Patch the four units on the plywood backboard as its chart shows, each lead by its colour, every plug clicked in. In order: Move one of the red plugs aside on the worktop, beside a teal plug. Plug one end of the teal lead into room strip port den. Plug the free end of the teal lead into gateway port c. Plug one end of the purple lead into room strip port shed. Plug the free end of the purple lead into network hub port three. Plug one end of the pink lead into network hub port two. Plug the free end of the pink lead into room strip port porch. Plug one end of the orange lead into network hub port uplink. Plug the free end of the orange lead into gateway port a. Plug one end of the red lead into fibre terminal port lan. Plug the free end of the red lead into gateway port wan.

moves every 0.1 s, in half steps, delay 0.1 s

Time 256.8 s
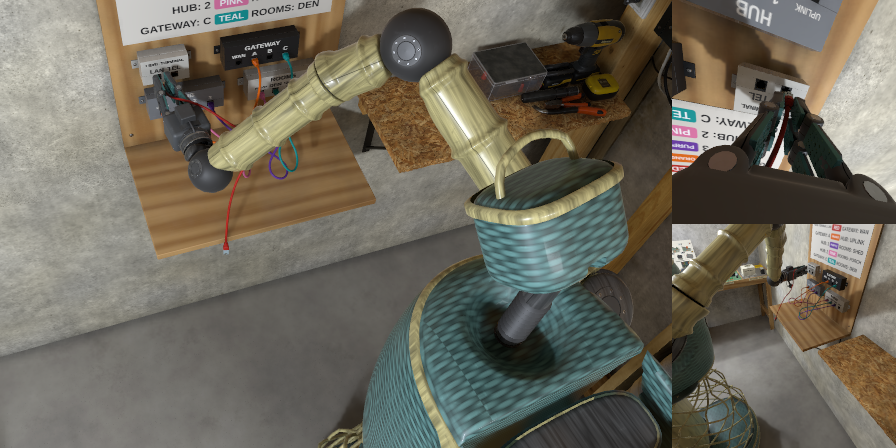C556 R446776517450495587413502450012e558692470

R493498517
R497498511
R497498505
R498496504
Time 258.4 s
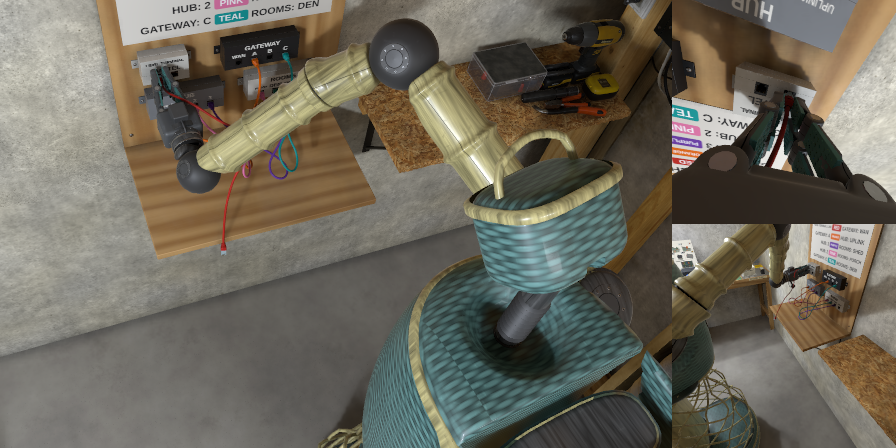C556 R444776520458486590409502458012e555700473

hold
hold
hold
hold
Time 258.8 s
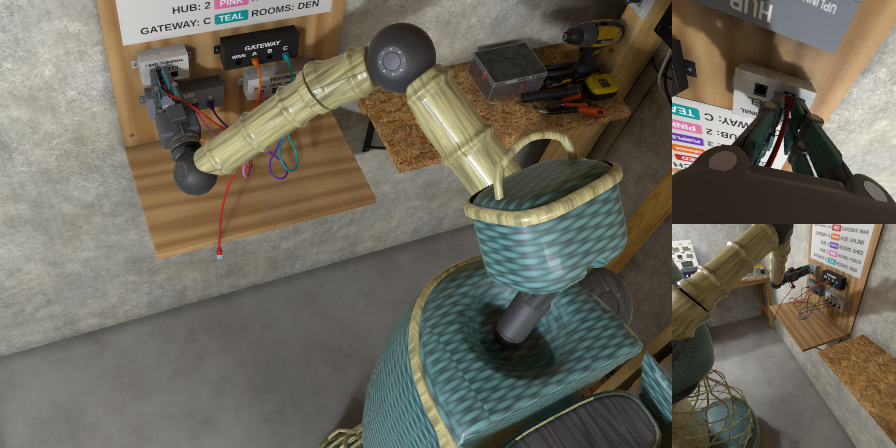C556 R444777520460484590409502460012e555703475

R500500506505504503500e495518507
R498502510510504505500e494532514
R497502511504504502500e502526517
R497498511497502500500e512514519
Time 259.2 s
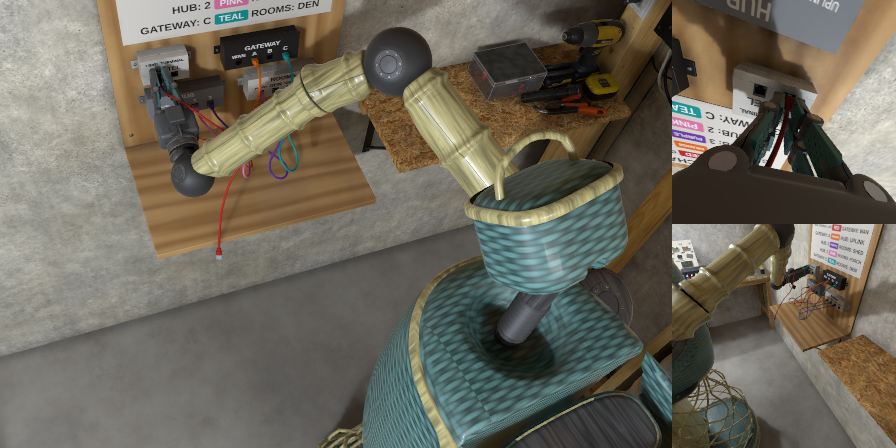C556 R443777521462479590408502461012e554707476

Re511508515
R498498510499500499500
R503500503
R504500496
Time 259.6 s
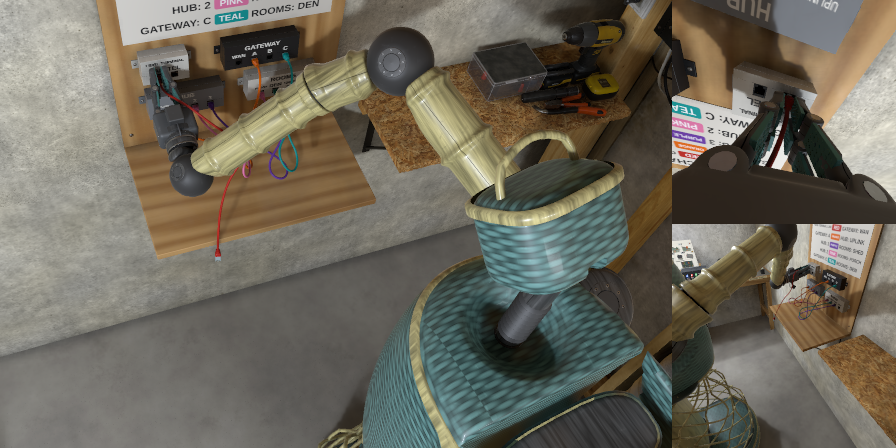C556 R443777521462481591408502462012e555709478

R506500495
hold
R506500495
hold
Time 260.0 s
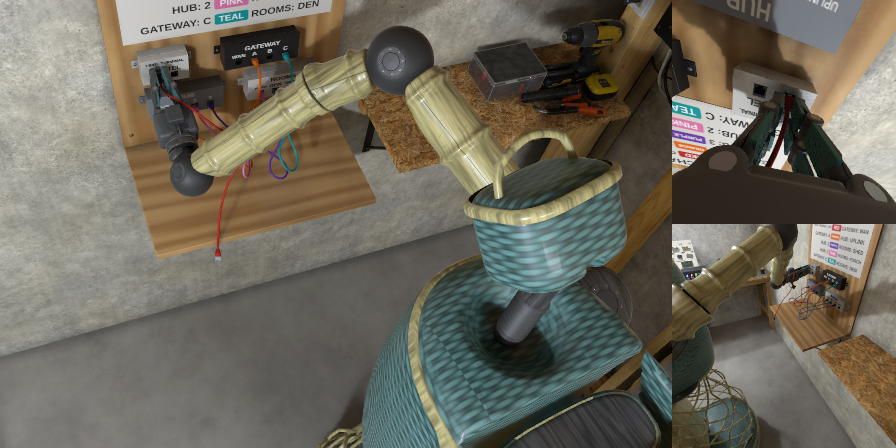C556 R443777521462481591408502462012e556708478

R506500495500500500511
hold
hold
hold
R500500497
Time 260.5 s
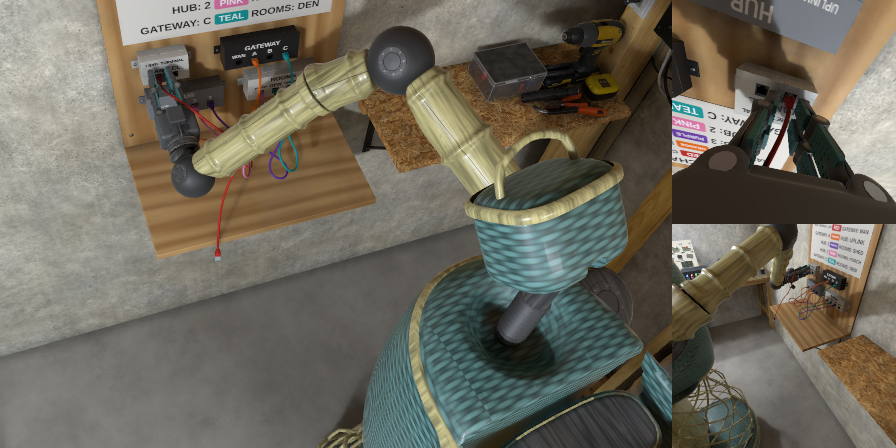C556 R444777520462481591408502462023e556708478

R503504492497500497500
R505508485495500497500
R505524485486500494500
R502544485478500490500
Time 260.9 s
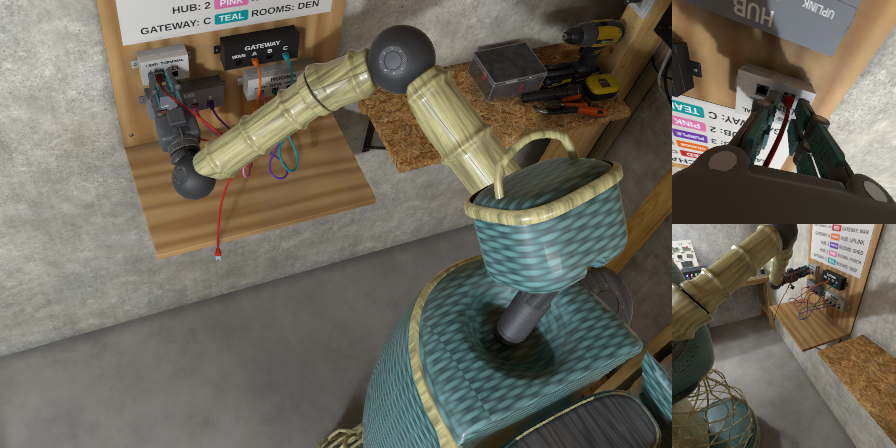C556 R445778519462483591408502462023e556707478

R498554480472500490500
R496554474468500488500
R497542460465500485500e515506516
R500526446464500484500
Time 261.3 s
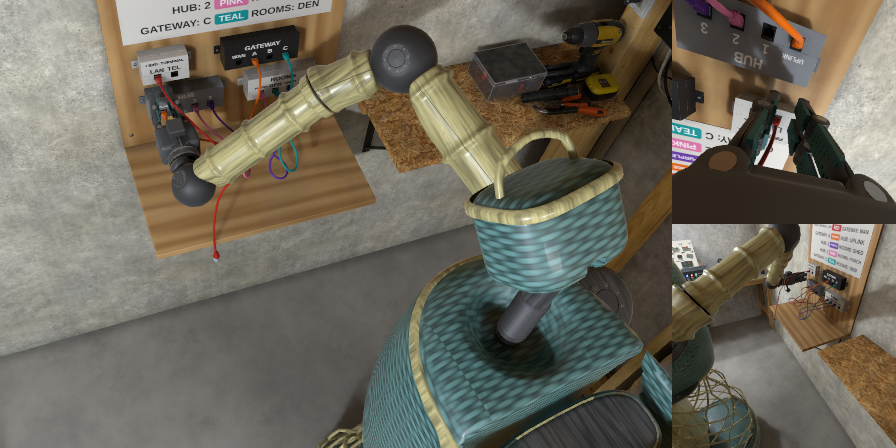C556 R444789514462504592408501462023e558709481

R510506440463500485500
R520492439465500485500
R516490461478500490500
hold
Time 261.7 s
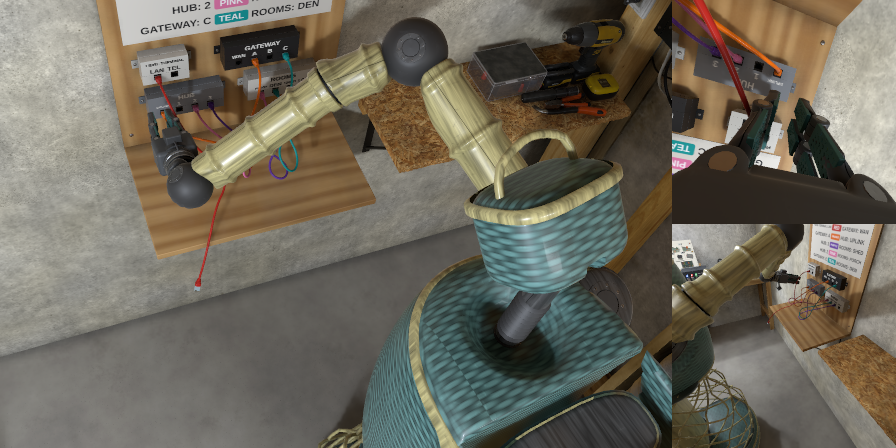C556 R446792503463529588408501462023e563706483

R499502501
hold
R501498499
hold
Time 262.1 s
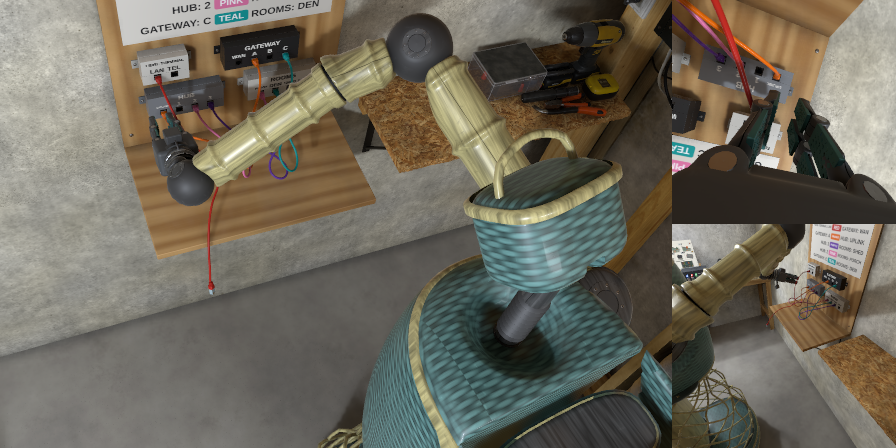C556 R447791500464536586408501461023e564705484

hold
hold
hold
hold
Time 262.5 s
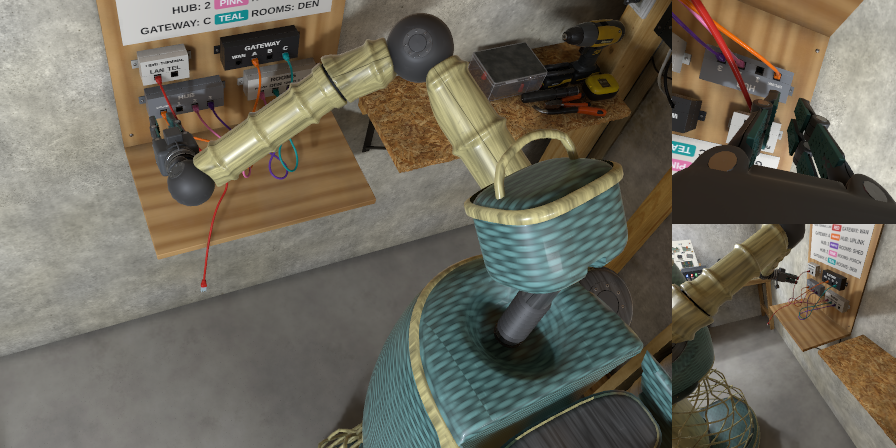C556 R447791500464536586408501461023e564705484

hold
hold
hold
hold
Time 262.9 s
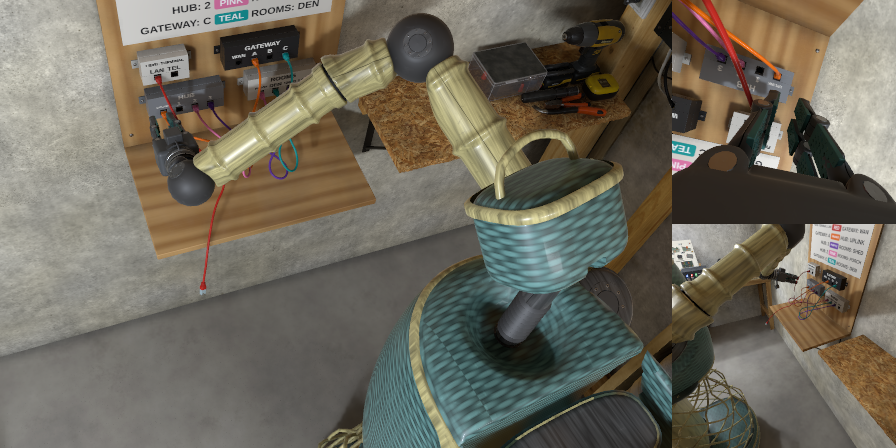C556 R447791500464536586408501461023e564705484

hold
hold
hold
hold
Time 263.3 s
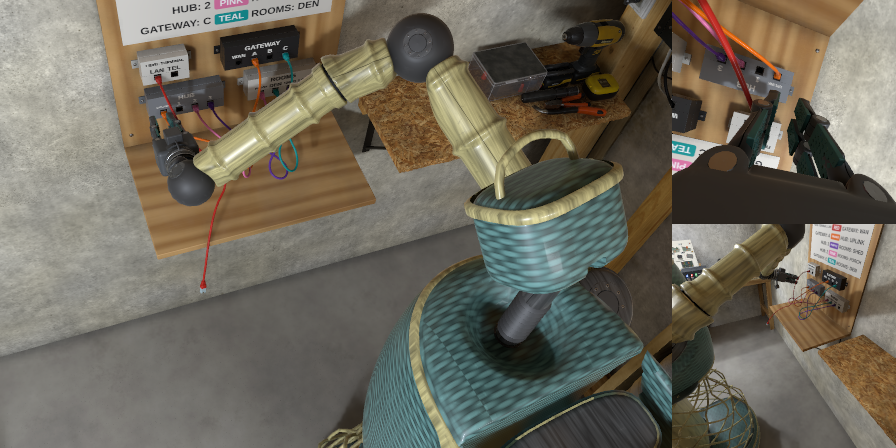C556 R447791500464536586408501461023e564705484

hold
hold
hold
R506502473497500500509
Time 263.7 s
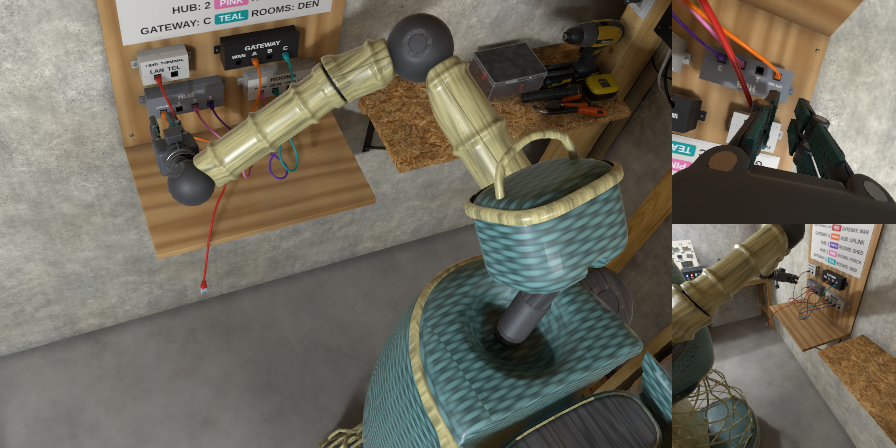C556 R447791500464536586408501461023e564705484

R510506445494500500500
R513510416494500500500e485500486
R515512400492502500500e480502483
R519520395489502499500e476506482
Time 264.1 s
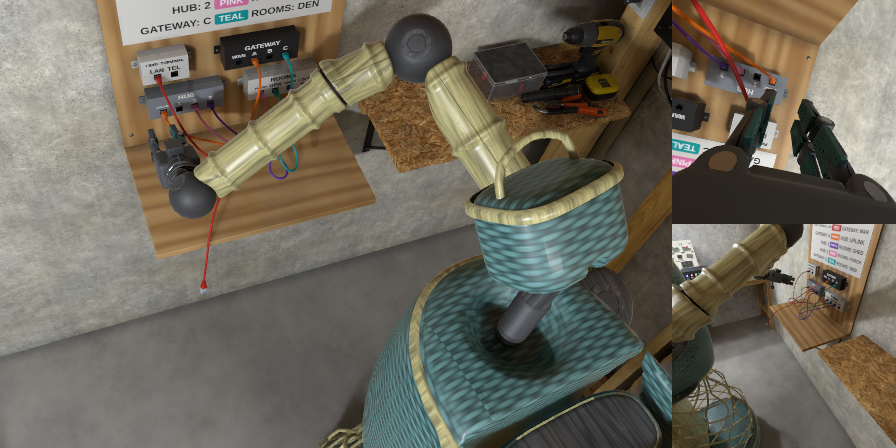C556 R448792492464538585408500461032e562704482

R523526396490504501500e474510483
R530536398489504502500e473518484
R534544406487504501500e474524489
R536550409487504501500e474532491
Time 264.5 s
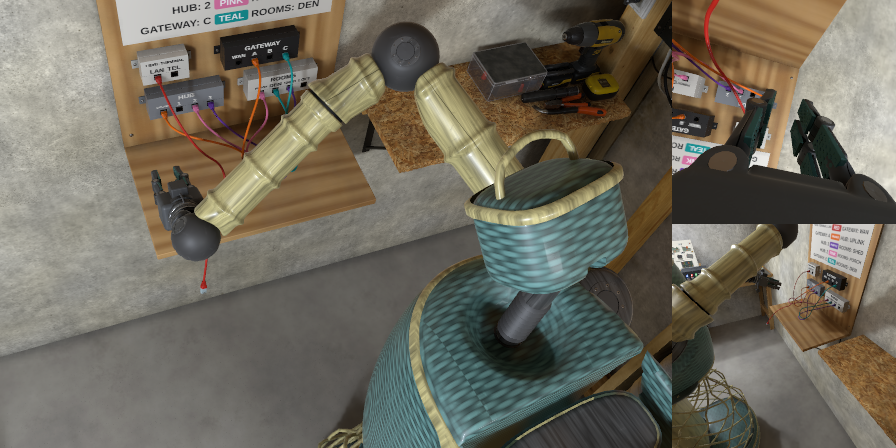C556 R453796469466544583407497463032e557706478

R540554410486506502500
R543560419484506501500
R545566425486506499500
R549578438486508496500
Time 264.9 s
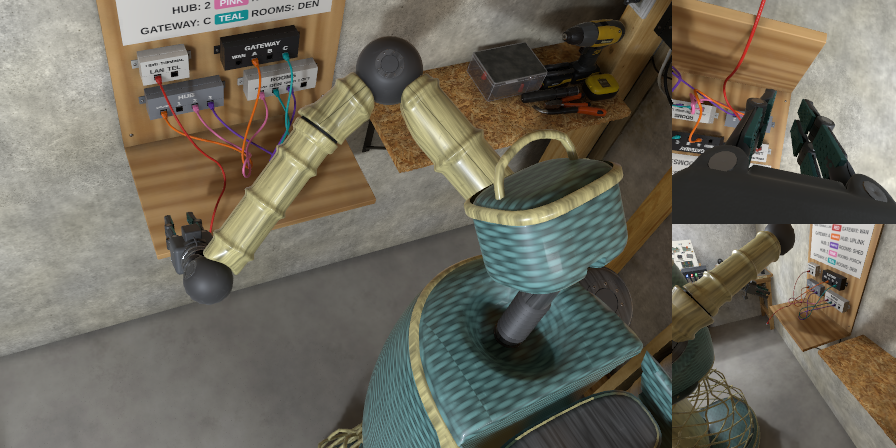C556 R462809447468553578406491467032e551714476

R552584451486510496500e479564503
R553588463488512495500e484570509
R551586470488512495500e488570511
R542570475489510494500
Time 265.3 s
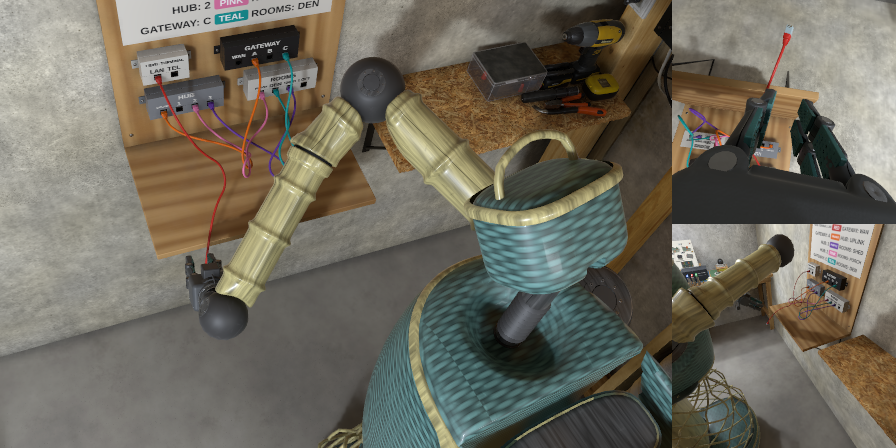C556 R473827436475561575404491475032e546727477

R531550483493506495500
R516526491497504497500
R506508497499502499500
hold
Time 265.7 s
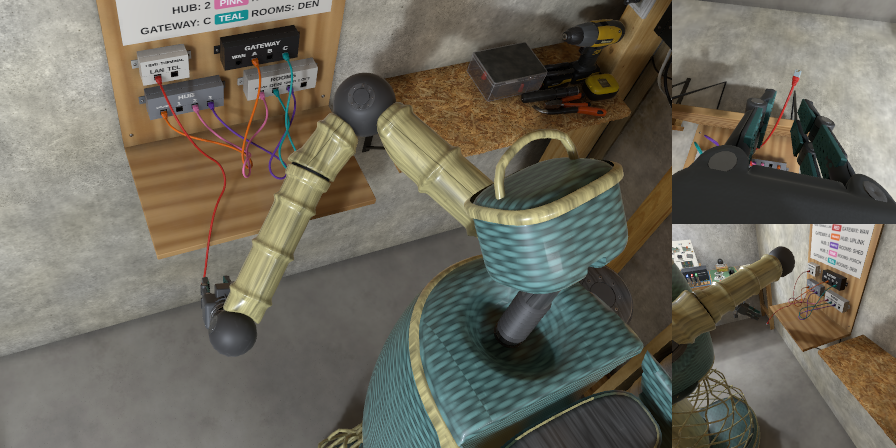C556 R480838432480566573402492480032e544736477

R500500500
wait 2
R499500501
R496502501
hold
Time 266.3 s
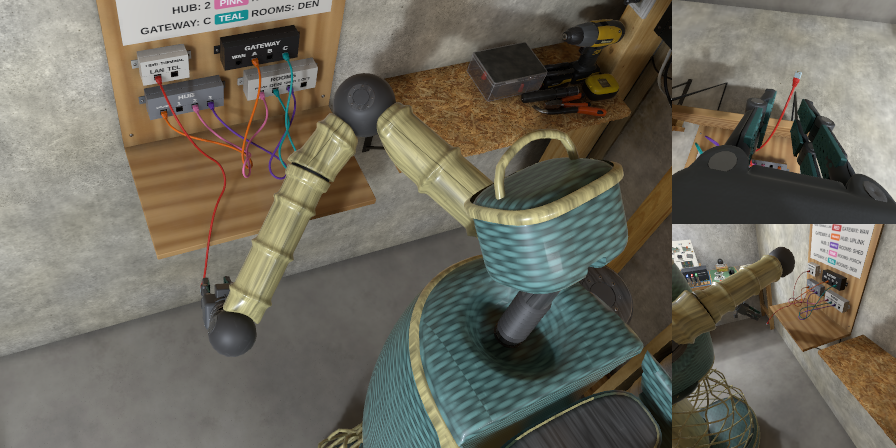C556 R480838432481566572402493481032e544736477

hold
hold
R495510512492498500500
R489522526483494499500
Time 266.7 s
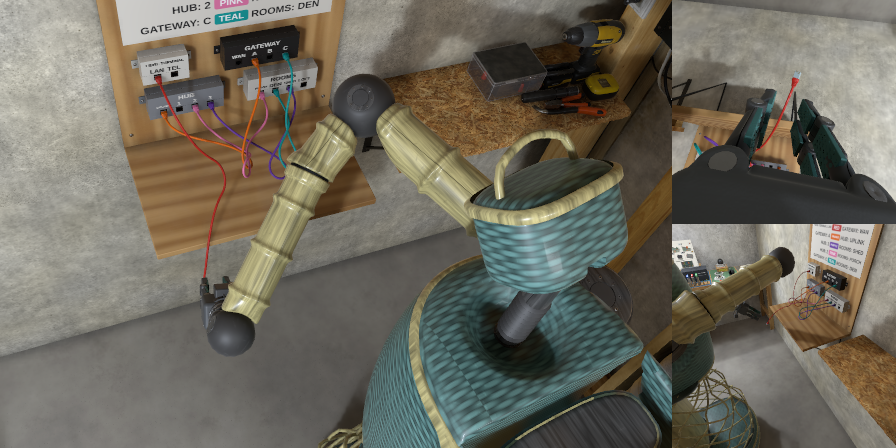C556 R480839432481566572402493481032e544736477

R482534540475492499500
R478538544472490498500
R481534539475492499500
R486524529480494499500
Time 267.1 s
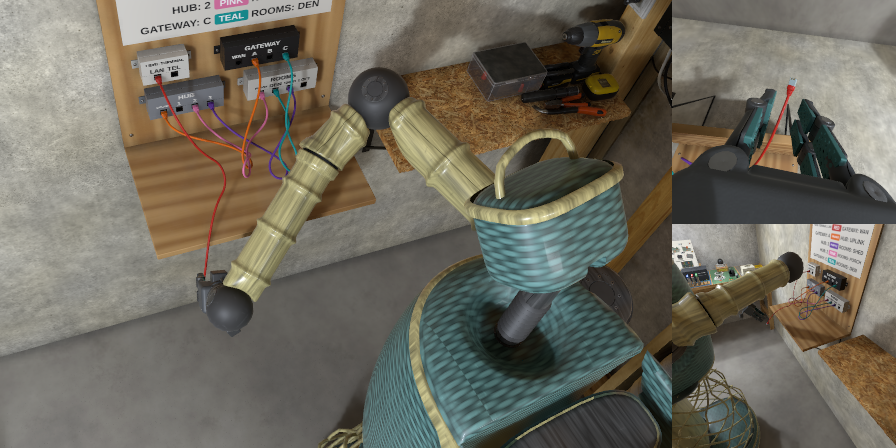C556 R476845439478577559403490477032e553740487

R492512515489496499500
hold
hold
hold
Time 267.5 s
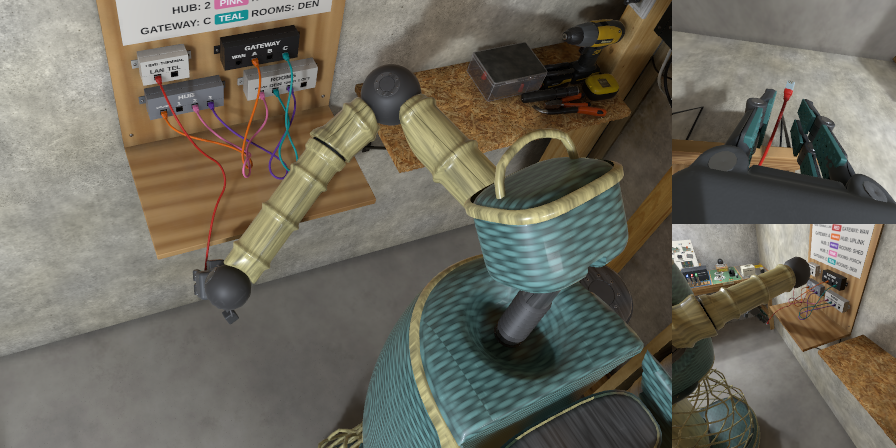C556 R474849443477583551404488475032e559742492

R495514510500494506493e513512512
R492528521500488508500e517520517
R492532524500486508500e522520518
R490526522500488508500
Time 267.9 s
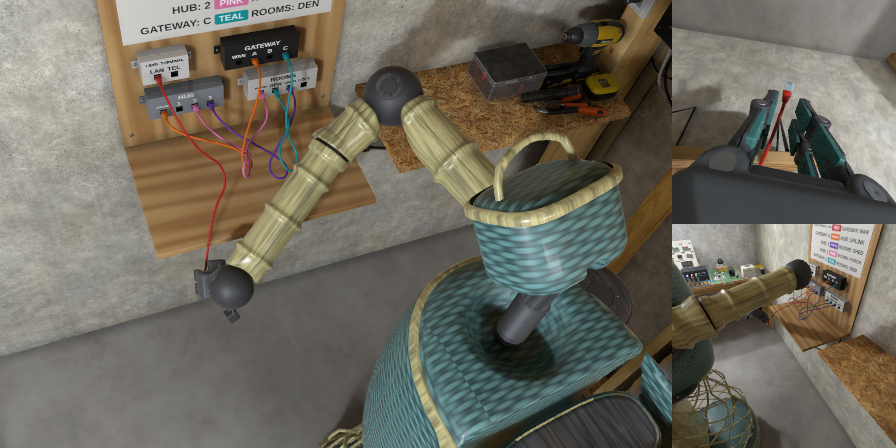C556 R474851445473582550405486472025e561745493

R497518511
R498502504501498501500
hold
hold
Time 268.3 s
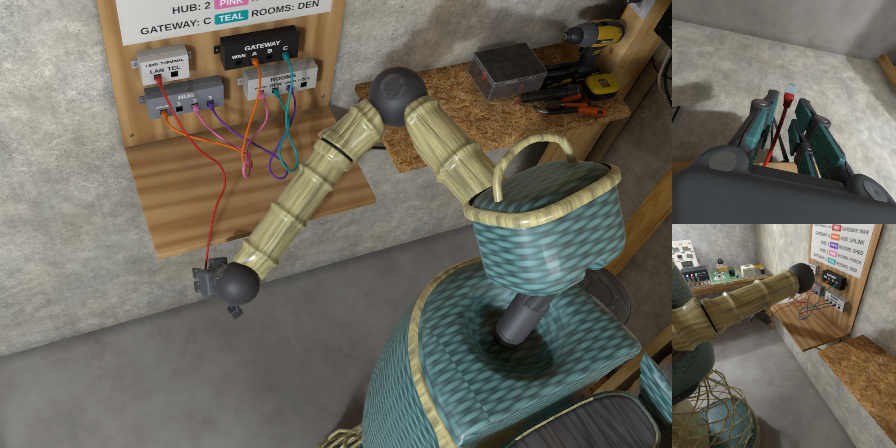C556 R472856448466581548408482466025e563747495

R494508505500500500497
R491516511
R493514507
hold
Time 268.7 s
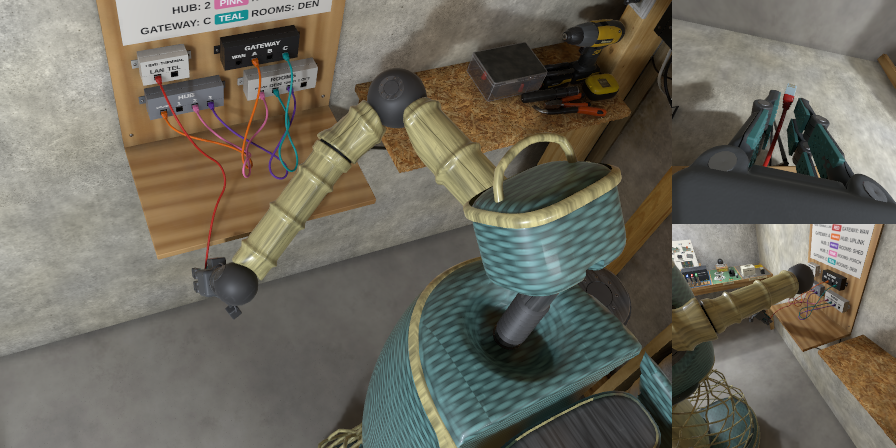C556 R471858450466581549408482466022e562748495

hold
R500500500500500500478
R500500500
hold
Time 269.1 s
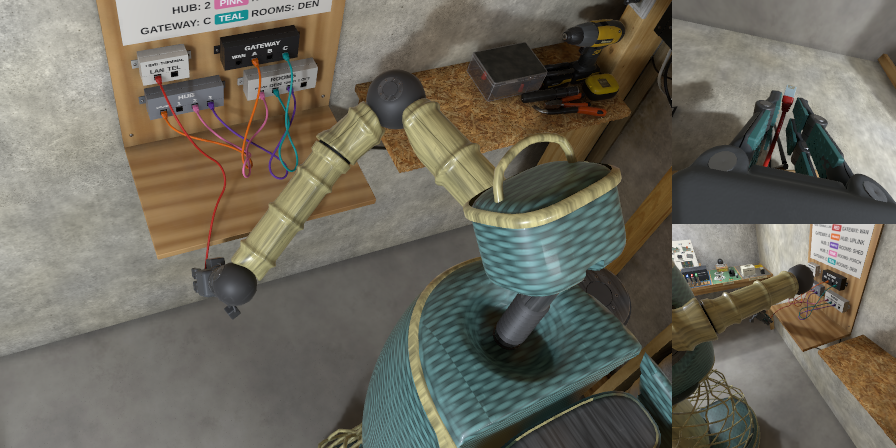C556 R471858450466581549408482466012e562748495

hold
hold
hold
hold
hold
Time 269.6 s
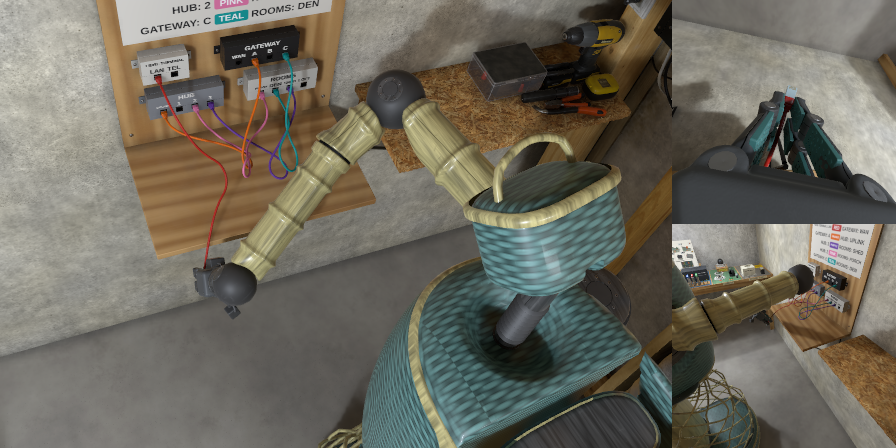C556 R471858450466581549408482466012e562748495

R506480492498514513500
R511460482493530525500
R514440474488542538500e518518514
R519428473488552546500e519526515
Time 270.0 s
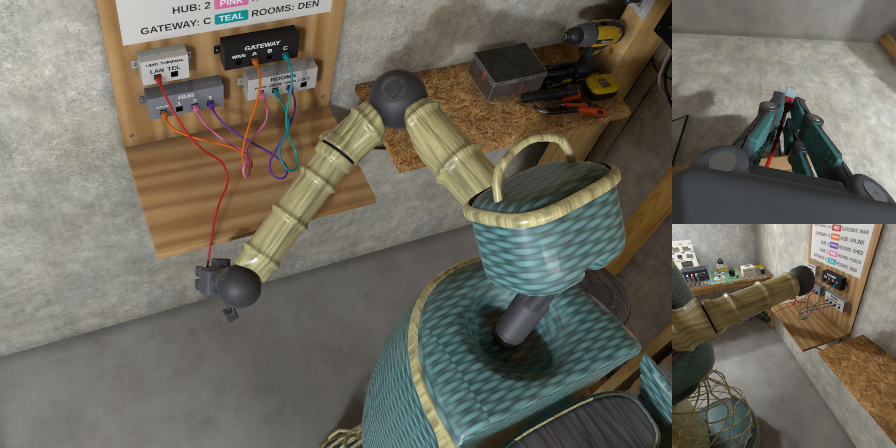C556 R472852447464578551407469481012e564749496

R518420481484554552500e526532517
R515418492483552556500e531534523
R512412508480550558500e538530525
R508408517478548560500
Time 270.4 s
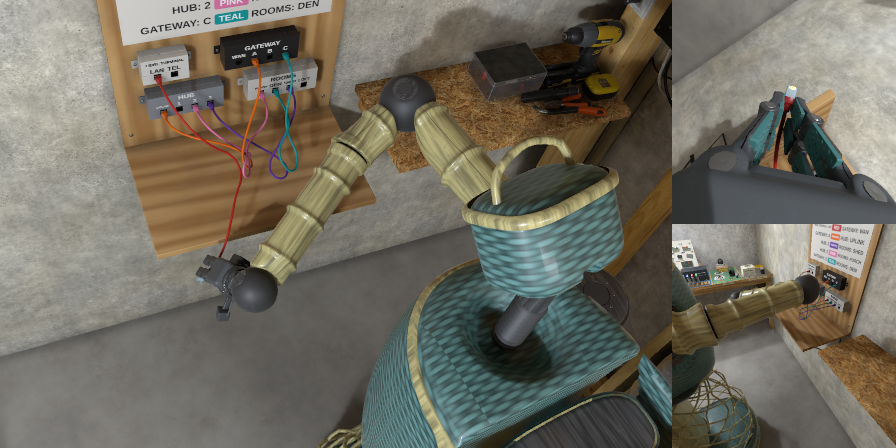C556 R476834444456569557426436521012e570756500

R507414523475546560500
R507410529474542561500e555542529
R508410533471540561500
R511408539471542561500
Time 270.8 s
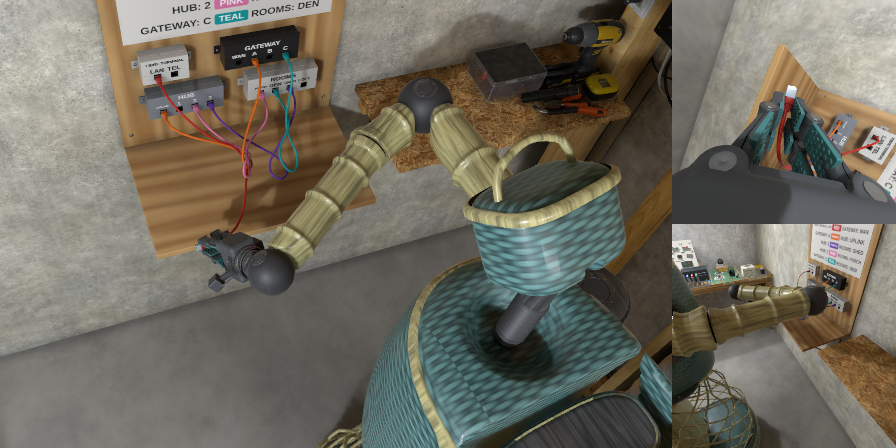C556 R478815449447559561472420553012e581762506

R513410547470542556500
R514416555470540551500
R518420565469540544500e549538515
R520426571470542538500e539536511
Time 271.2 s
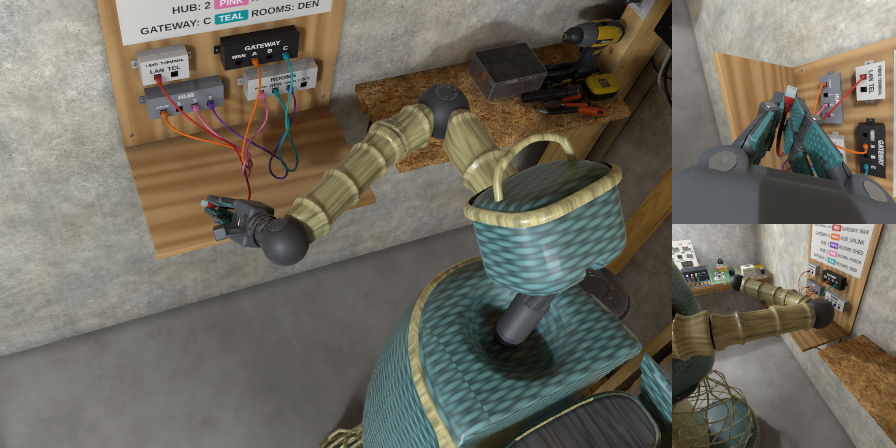C556 R481796459445552565522433571012e592770511

R520430573473542535500e535528509
R518428575474540534500e529520506
R520432576476540533500e528510507
R518440580478538530500e532468515
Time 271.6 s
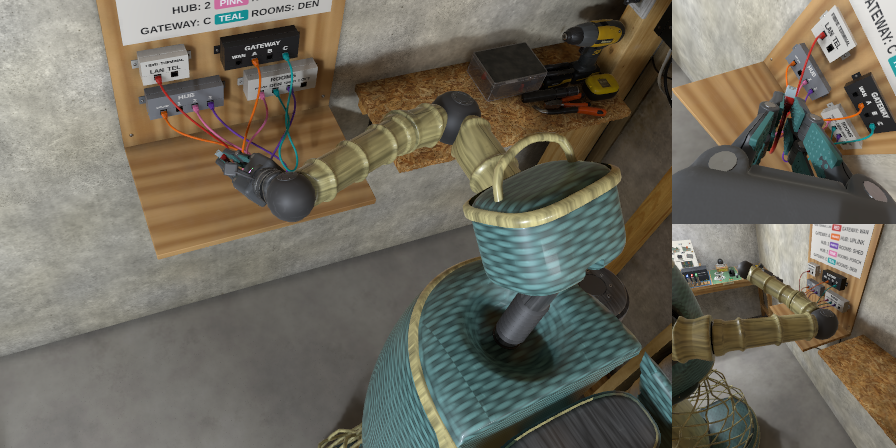C556 R485781475451553569558460571012e601777513

R509450591483534526500e540428521
R501462601485530519500e540444518
R496478606485524511500e529482509
R490490611488518505500e524500506
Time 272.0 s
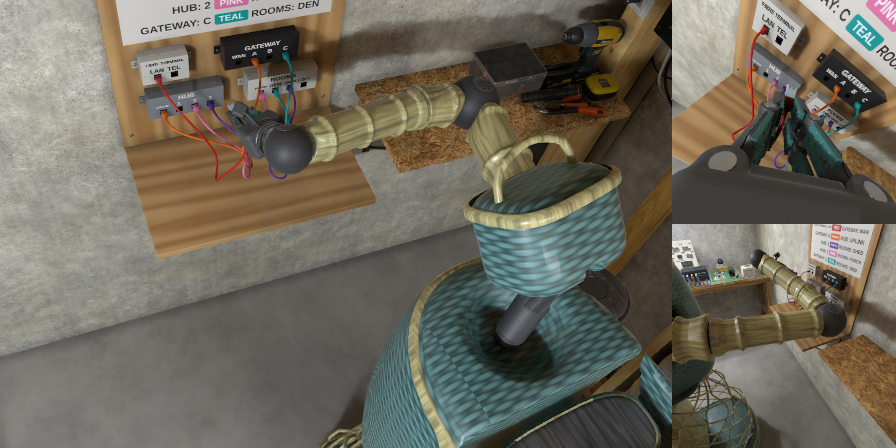C556 R487771496460555574579480558012e608767516

R488500613491516502500e520506504
R488506607494516503500
R489524590495516507500
R488546570495514510500
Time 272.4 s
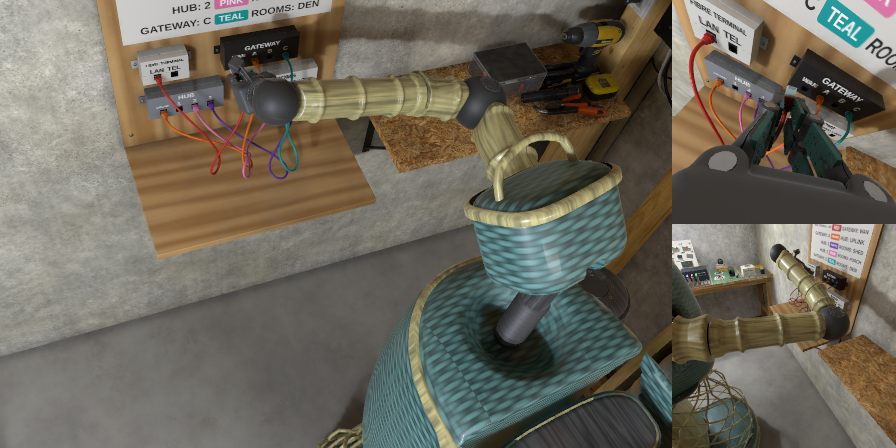C556 R485771517468559574586486549012e612768517

R489564548497512511500
R490572531498512513500
R492566518498510513500e505554493
R492554512498508510500
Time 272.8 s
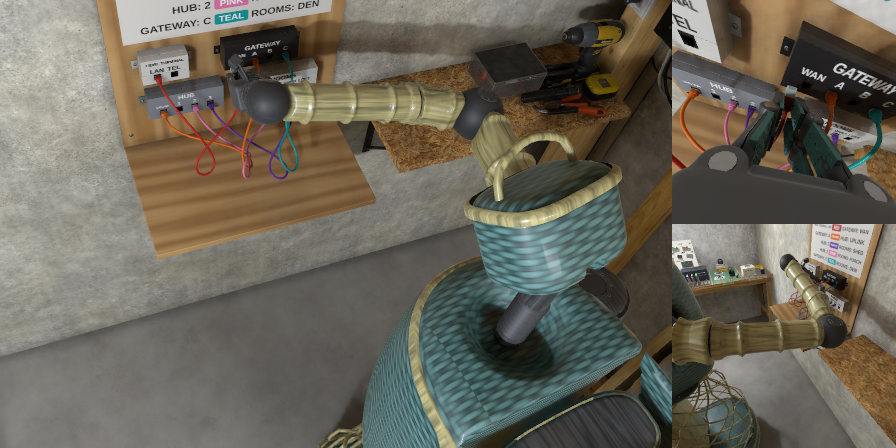C556 R483785530471559575592496539012e614776516

R495532507498504507500
hold
R500500497
hold
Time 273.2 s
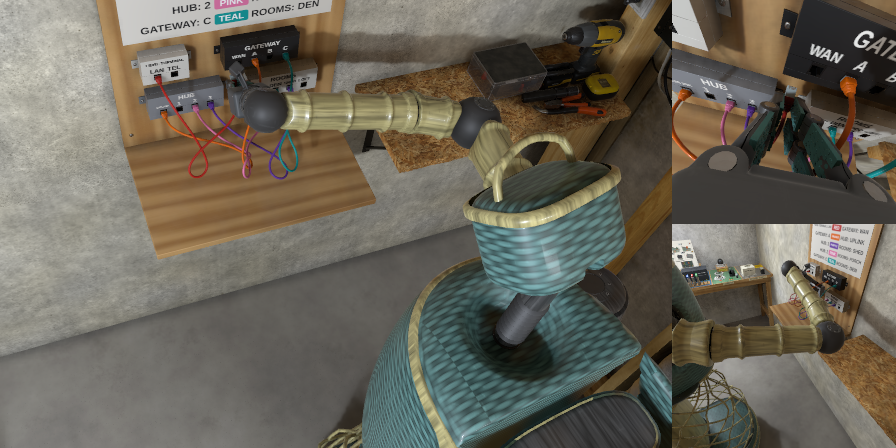C556 R482791531470558576593500536012e614782515

hold
hold
R494494514
R489490526503498500500
R492492521517498507500
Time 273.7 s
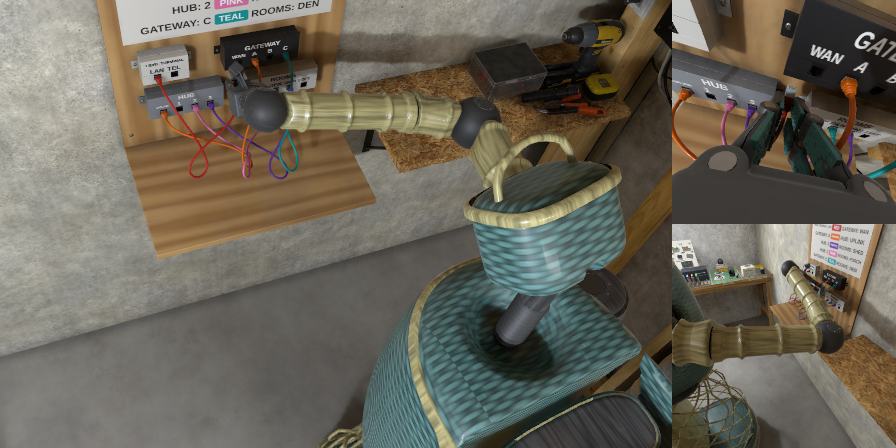C556 R482791531470558576593500537012e614781515

R498494507533500513500
R500496497539500516500
R502494496539500516500
R502492496535500515500
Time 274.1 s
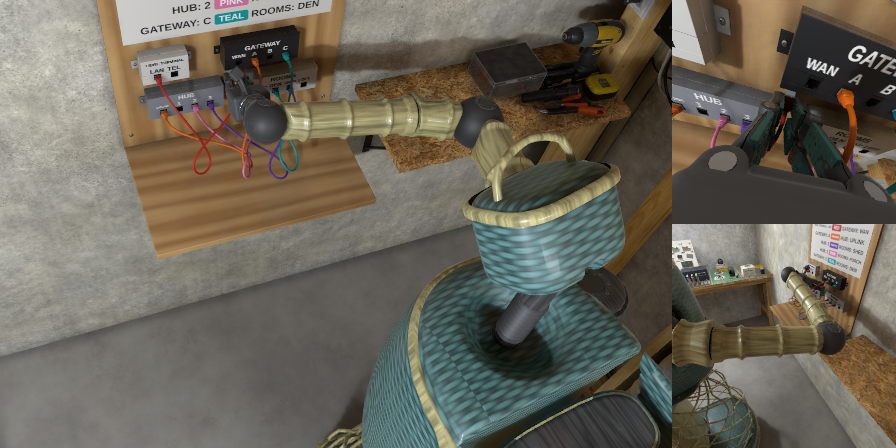C556 R480790535466540585593500537012e616782515

R502488496532500515500e506516497
R502486496530500513500
R502482496526500511500
hold
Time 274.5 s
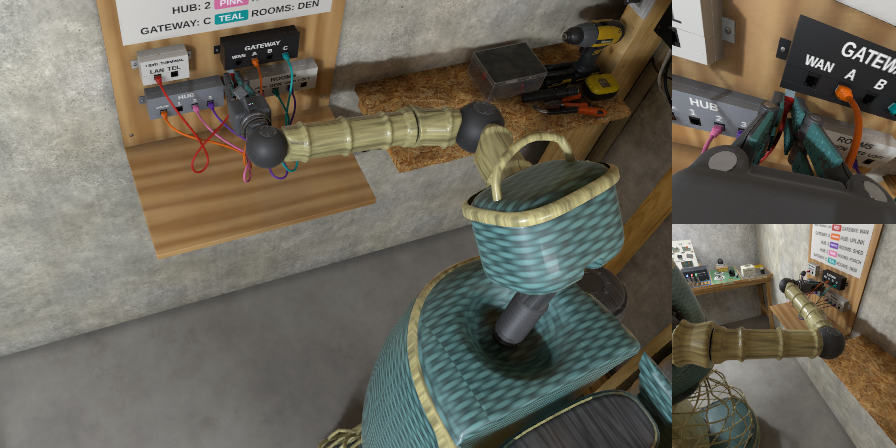C556 R480791536464520591593500537012e617785515

R502480493510500505500
R503486489
R505494485
R510500475
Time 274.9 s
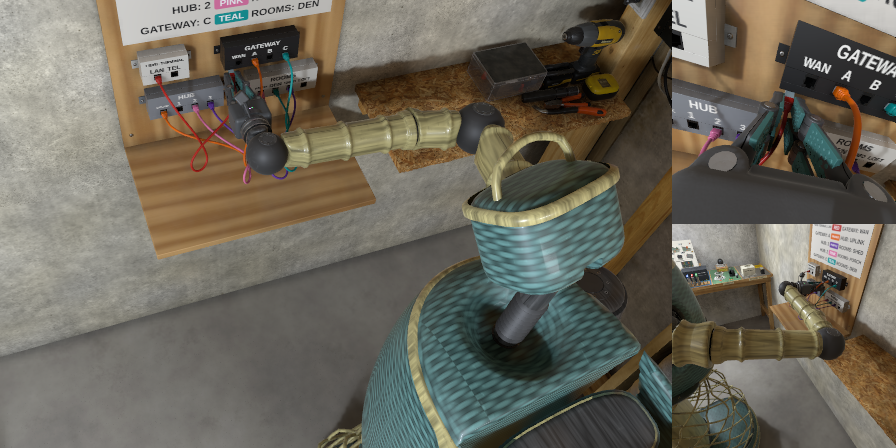C556 R480791536463512592593500537012e618786515

R512504471
R508506482
R502506496
hold
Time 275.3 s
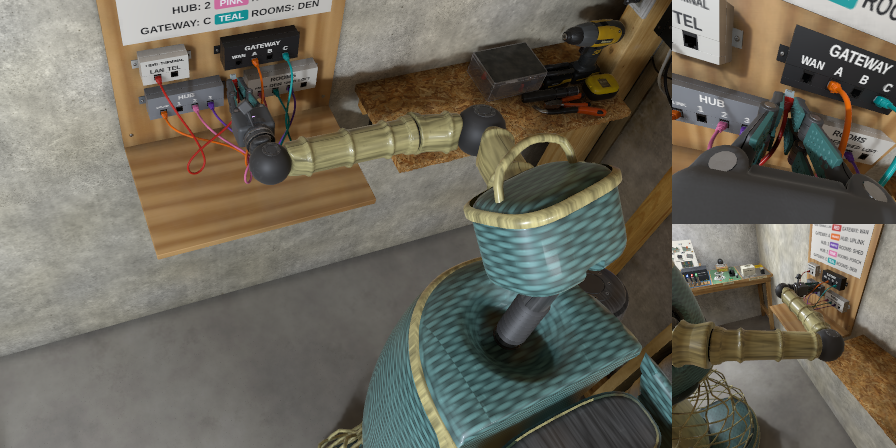C556 R482791531463509592593500537012e618787515

hold
hold
hold
hold
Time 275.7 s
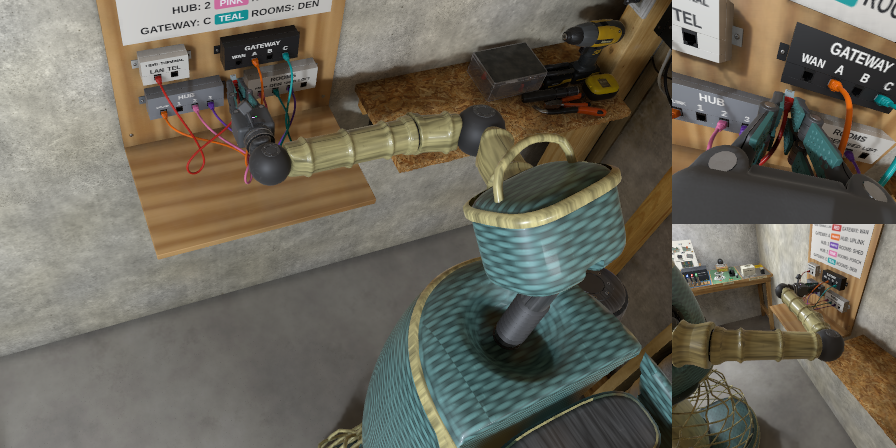C556 R482791531463510593593500537012e618787515

hold
hold
hold
R509486498485496492500
R516474494470492484500
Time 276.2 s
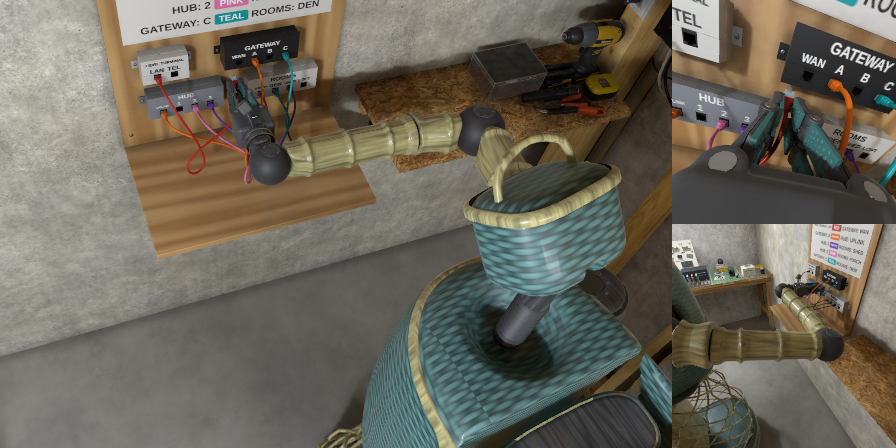C556 R482792531463510592593500537012e618787515

R522464491460490479500
R525464491459488478500
R520466493463488480500
R516470494468488483500
